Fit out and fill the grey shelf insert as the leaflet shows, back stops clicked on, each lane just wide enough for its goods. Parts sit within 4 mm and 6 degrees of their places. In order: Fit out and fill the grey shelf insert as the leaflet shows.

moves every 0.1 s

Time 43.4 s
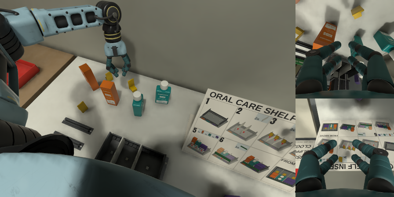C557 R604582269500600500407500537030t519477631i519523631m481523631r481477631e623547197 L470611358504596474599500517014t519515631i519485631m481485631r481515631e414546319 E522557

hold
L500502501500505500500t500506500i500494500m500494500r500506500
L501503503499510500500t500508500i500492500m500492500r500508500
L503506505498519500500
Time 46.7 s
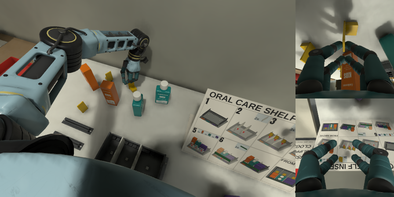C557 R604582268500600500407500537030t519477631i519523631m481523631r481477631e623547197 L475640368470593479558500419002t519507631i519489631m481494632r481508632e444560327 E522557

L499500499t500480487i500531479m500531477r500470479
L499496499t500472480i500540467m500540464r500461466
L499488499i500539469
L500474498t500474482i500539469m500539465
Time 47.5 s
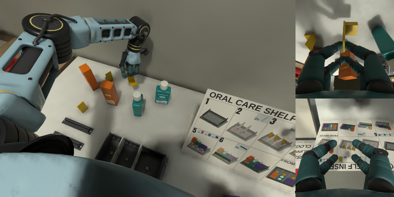C558 R604582268500600500407500537030t519477631i519523631m481523631r481477631e623547196 L477624366471593478562501422000t519505630i519491630m481496631r481505630e439551327 E522557

L523442467500475500500
L528446462499471500500
L530450459499468500500
L534456455499465500500
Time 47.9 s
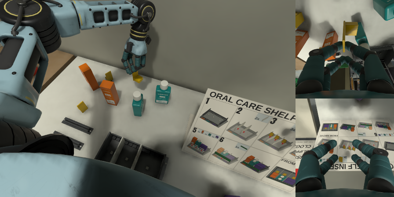C557 R604582268500600500407500537030t519477631i519523631m481523631r481477631e623547197 L485606355479593471582501443000t519505630i519491630m481496631r481505630e435543326 E522557

L536464451499462500500
L538474448499459500500
L540483445498458500500
L540491444498457500500
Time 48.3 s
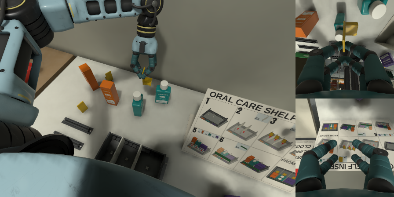C557 R604582269500600500407500537030t519477631i519523631m481523631r481477631e623547197 L498597339493594466598501483000t519505630i519491630m481496631r481505630e432540325 E522557

L541498444498457500500
L541503444499456500500e499494499
L542508444499456500500
L542511443499456500500
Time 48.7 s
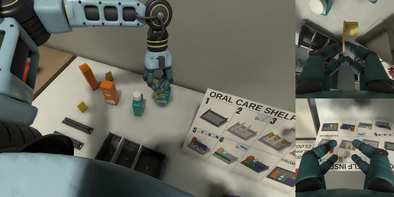C557 R604582269500600500407500537030t519477631i519523631m481523631r481477631e623547197 L510597324506594466597502524000t519505630i519491630m481496631r481505630e432538325 E522557

L541513442499457499500
L541513443499457499500
L541513443499457499500
L539513446498460499500
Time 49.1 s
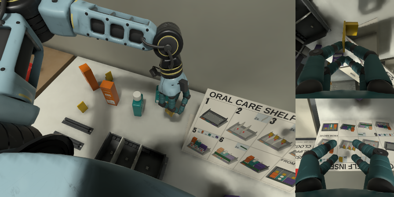C557 R604582269500600500407500537030t519477631i519523631m481523631r481477631e623547197 L525602305522594474571502570000t519505630i519491630m481496631r481505630e438536325 E522557

L535512451498464499500e540481498
L528509459499470499500
L520507469499478499500
L512504479499485499500
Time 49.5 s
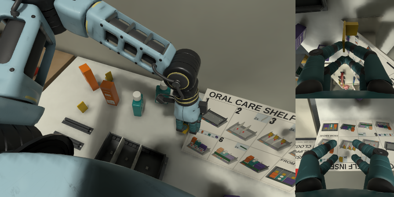C557 R604582269500600500407500537030t519477631i519523631m481523631r481477631e622547197 L535605291530594483542503591000t519505630i519491630m481496631r481505630e450530324 E522557

hold
L501501495
hold
Lt500475483i500539468
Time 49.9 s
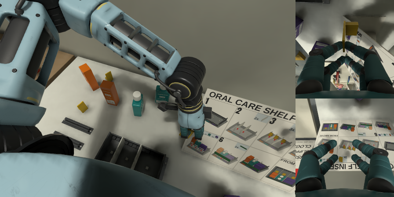C557 R604582269500600500407500537030t519477631i519523631m481523631r481477631e622547197 L537606289532593484536503593000t519505630i519491630m481496631r481505630e452529324 E522557

hold
B499500500
B493504500
B482511500
B469519500
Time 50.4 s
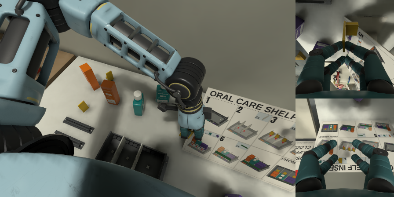C558 R604583268499600500407499537030t519477631i519523631m481523631r481477631e620547195 L536606288532594484536504593000t519505630i519491630m481496631r481505630e450529322 E522557

B458525501
B451530501
B448531500
B449530500
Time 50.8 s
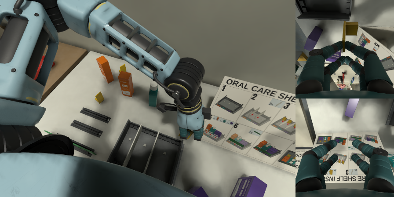C557 R604582268500600500407500537030t519477631i519523631m481523631r481477631e623547197 L537606288532593484536503593000t519505630i519491630m481496631r481505630e453529324 E522557

B454527500
B464522500
B476515500
B488507501
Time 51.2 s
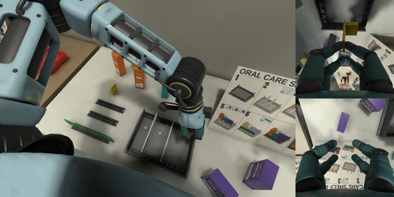C557 R605582269500600500407500537030t519477631i519523631m481523631r481477631e624547199 L538606289532593485536503593000t519505630i519491630m481496631r481505630e454529325 E522557

hold
hold
hold
hold
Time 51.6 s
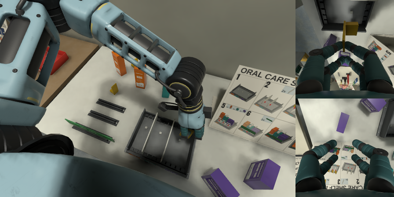C558 R604583269500600500407500537030t519477631i519523631m481523631r481477631e622547197 L537606289532593484536503593000t519505630i519491630m481496631r481505630e452529324 E522557

L496498497
hold
hold
hold
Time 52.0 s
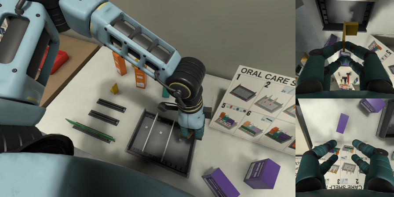C557 R604582269500600500407500537030t519477631i519523631m481523631r481477631e623547197 L537606289532593484536503593000t519505630i519491630m481496631r481505630e453529324 E522557

L500508500
L499517500
L500533501
L500545502
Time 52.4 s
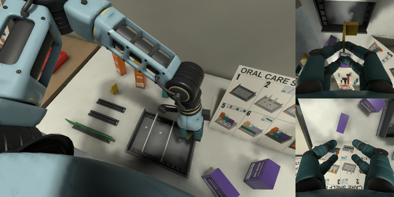C557 R604582269500600500407500537030t519477631i519523631m481523631r481477631e622547197 L537611289532593484536504593000t519505630i519491630m481496631r481505630e454531324 E522557

L501551503501500499500
L501550502i500540467
L500541501
L499530499
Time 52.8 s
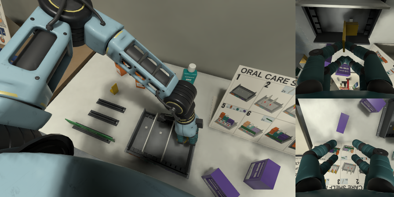C557 R604582269500600500407500537030t519477631i519523631m481523631r481477631e622547197 L538626289532593484536503593000t519505630i519491630m481496631r481505630e459539325 E522557

L498517499
hold
hold
hold
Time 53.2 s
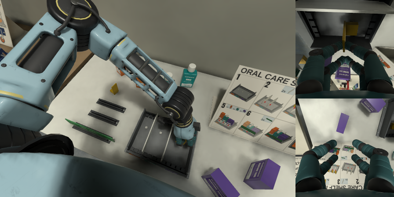C557 R604582269500600500407500537030t519477631i519523631m481523631r481477631e622547197 L538631289533593485536503593000t519505630i519491630m481496631r481505630e460542326 E522557

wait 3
L498500500
hold
hold
L499503500500501500500
L499507500499502500500e502502500
L499510500
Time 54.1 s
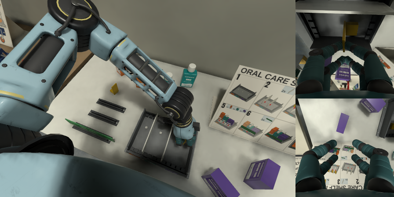C557 R604582269500600500407500537030t519477631i519523631m481523631r481477631e622547197 L538632290532593484537503593000t519505630i519491630m481496631r481505630e460542326 E522557

L499511500
L499511500500501500500
L498511500
L498510500
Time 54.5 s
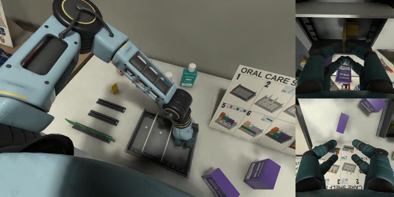C557 R604582269500600500407500537030t519477631i519523631m481523631r481477631e622547197 L538635290532593483538503592000t519505630i519491630m481496631r481505630e461544326 E522557

L499510499
L499510499
L498510500
L499510501t500476484i500540466
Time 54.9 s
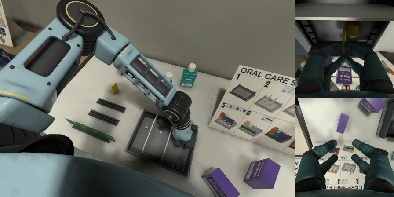C557 R604582269500600500407500537030t519477631i519523631m481523631r481477631e623547198 L538637290532593484538503592000t518505629i519491630m481496631r481505630e462545326 E522557

L499509501t500474482i500539469
hold
hold
L498505500
L498501500
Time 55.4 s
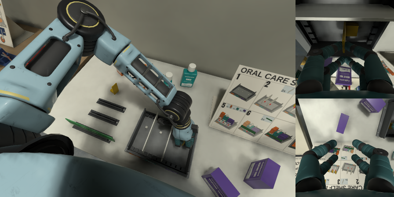C557 R604582269500600500407500537030t519477631i519523631m481523631r481477631e623547198 L538637290532593484538503592000t518504629i519491630m481496631r481505630e462545326 E522557

L498498500
L498496500
L498496500
hold
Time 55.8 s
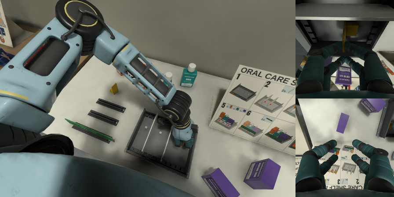C557 R604582269500600500407500537030t519477631i519523631m481523631r481477631e622547197 L538637290532593483538503592000t518505629i519491630m481496631r481505630e461545326 E522557

hold
hold
Lt500505500i500508494m500508493r500495495
Lt500517501i500493498m500493499r500509500
Lm500492499r500509500
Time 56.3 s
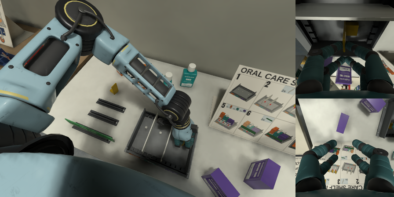C557 R604582269500600500407500537030t519477631i519523631m481523631r481477631e622547197 L538637290532593483538503592004t518510629i519490629m481495630r481508630e461545326 E522557

Lt500518501i500493498m500490501r500511501
Lt500508501i500490501m500488502r500509501
Lt500501501i500494502
L499499499t500496501i500497503
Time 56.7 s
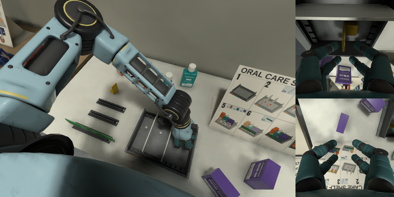C557 R604582269500600500407500537030t519477631i519523631m481523631r481477631e622547197 L538636290532593483538503592028t518525631i519480629m481483631r481518631e461544326 E522557

Lt500495500
hold
hold
hold
L499492500t500503500i500497500m500496500r500503500
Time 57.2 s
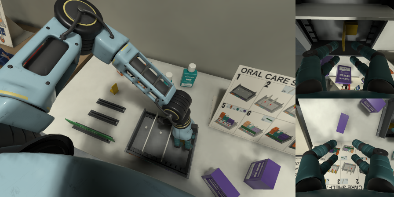C557 R604582269500600500407500537030t519477631i519523631m481523631r481477631e622547197 L538636290532593483538503592024t518520631i519480631m481481631r481520631e461544326 E522557

L496482502500499500500
L487472510500494500500r500503500
L476468520500489500500e464476502
L463474531500483499500e450478501
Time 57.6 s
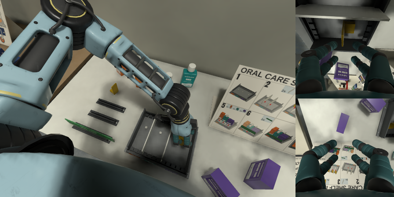C557 R604582269500600500407500537030t519477631i519523631m481523631r481477631e622547197 L535629293533593485534503594030t518523631i519477631m481477631r481523631e455540326 E522557

L454484541500479499500e442483498
L448493546500476500500e434493496
L445497548500475500500e430506491
L445498549501474500500e426517486
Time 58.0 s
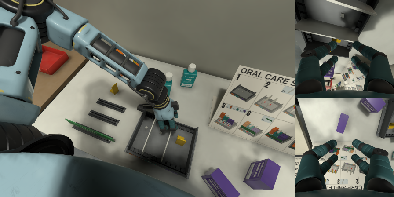C557 R604582269500600500407500537030t519477631i519523631m481523631r481477631e623547197 L521625307537593494510503599030t518523631i519477631m481477631r481523631e435537325 E522557

L444499549501474501500e429521481
L444499549501473501500e432523475
L443499550501473501500e440521471
L443500550501473501500e447516469
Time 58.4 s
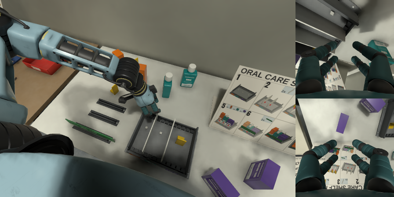C557 R604582269500600500407500537030t519477631i519523631m481523631r481477631e623547197 L504625323537593505481502598030t518523631i519477631m481477631r481523631e413543318 E522557

L444499550501473501500
L444499550501474501500
L444499550501474501500
L444499550501474501500
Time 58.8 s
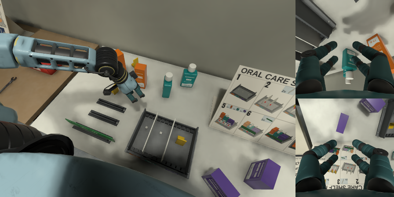C557 R604582269500600500407500537030t519477631i519523631m481523631r481477631e623547197 L486624340534593516454502589030t518523631i519477631m481477631r481523631e399547308 E522557

L445499550501473500500
L445499550501473501500
L446500549501474501500
L453507542501477501500
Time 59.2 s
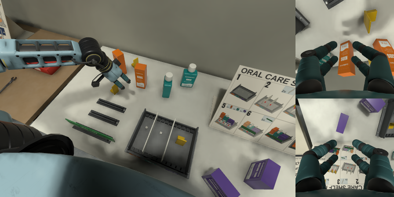C557 R604582269500600500407500537030t519477631i519523631m481523631r481477631e623547197 L469624356528593525431502572030t518523631i519477631m481477631r481523631e393549302 E522557

L462514534501482501500
L475520521501488501500
L486520511
L495514503
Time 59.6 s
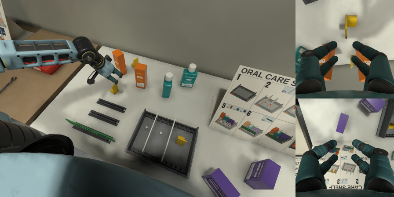C557 R604582269500600500407500537030t519477631i519523631m481523631r481477631e623547197 L460629365523593529420501560030t518523631i519477631m481477631r481523631e393550302 E522557

L498507500
hold
hold
hold
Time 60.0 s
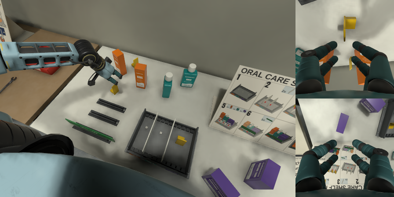C557 R604582269500600500407500537030t519477631i519523631m481523631r481477631e623547197 L459631365522593530419500559030t518523631i519477631m481477631r481523631e394550302 E522557

hold
hold
hold
L501499499
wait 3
L500505499t500495500i500505500m500506500r500495500
